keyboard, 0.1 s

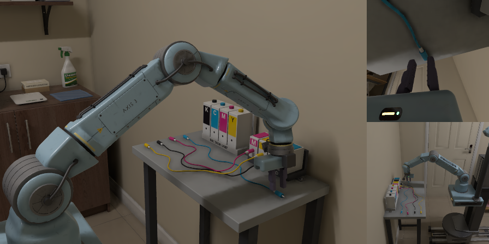R 275 490 914, 7 99 -13, 91 -1 42, 24. Camera 525, 0 32 95, 100 0 0

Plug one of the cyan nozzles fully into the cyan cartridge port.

> f3 q2
